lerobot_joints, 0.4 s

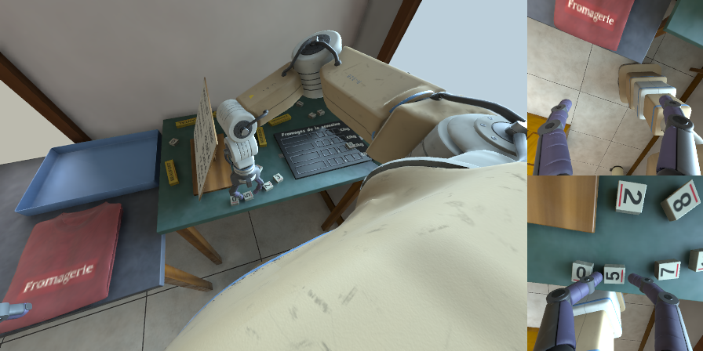R joints 91 25 -115 105 -67 -6 -85, 352 -211 886, 0 -1 -100, -30 -95 1, 38, tips 0 -27 146, 0 27 147. L joints -34 136 58 133 -71 33 -97, 286 293 1126, 0 0 -100, 0 -100 0, 126, tips 0 75 146, 0 -74 147. Torso joints 571. Base. Head -40 54. Camera 74 -47 1431, 45 -38 -81, -64 -77 0
{"right_j1.pos": 91.1, "right_j2.pos": 25.5, "right_j3.pos": -114.6, "right_j4.pos": 104.5, "right_j5.pos": -66.7, "right_j6.pos": -5.8, "right_j7.pos": -84.6, "right_grip.pos": 30, "right_thumb_x.pos": 0.0, "right_thumb_y.pos": -27.4, "right_thumb_z.pos": 146.0, "right_index_x.pos": 0.0, "right_index_y.pos": 27.0, "right_index_z.pos": 147.0, "left_j1.pos": -34.4, "left_j2.pos": 135.5, "left_j3.pos": 57.6, "left_j4.pos": 133.1, "left_j5.pos": -71.1, "left_j6.pos": 33.2, "left_j7.pos": -96.8, "left_grip.pos": 100, "left_thumb_x.pos": 0.0, "left_thumb_y.pos": 74.5, "left_thumb_z.pos": 146.0, "left_index_x.pos": 0.0, "left_index_y.pos": -74.1, "left_index_z.pos": 146.5, "t1.pos": 570.7, "forward.pos": 0.0, "left.pos": 0.0, "turn_left.pos": 0.0, "pan.pos": -40.1, "tilt.pos": 53.7}

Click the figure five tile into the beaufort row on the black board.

{"right_j1.pos": 90.2, "right_j2.pos": 25.3, "right_j3.pos": -114.9, "right_j4.pos": 104.0, "right_j5.pos": -66.1, "right_j6.pos": -6.7, "right_j7.pos": -85.1, "right_grip.pos": 10, "right_thumb_x.pos": 0.0, "right_thumb_y.pos": -5.4, "right_thumb_z.pos": 138.7, "right_index_x.pos": 0.0, "right_index_y.pos": -4.5, "right_index_z.pos": 134.8, "left_j1.pos": -34.4, "left_j2.pos": 135.5, "left_j3.pos": 57.6, "left_j4.pos": 133.1, "left_j5.pos": -71.1, "left_j6.pos": 33.2, "left_j7.pos": -96.8, "left_grip.pos": 100, "left_thumb_x.pos": 0.0, "left_thumb_y.pos": 74.5, "left_thumb_z.pos": 146.0, "left_index_x.pos": 0.0, "left_index_y.pos": -74.1, "left_index_z.pos": 146.5, "t1.pos": 570.8, "forward.pos": 0.0, "left.pos": 0.0, "turn_left.pos": 0.0, "pan.pos": -40.1, "tilt.pos": 53.7}
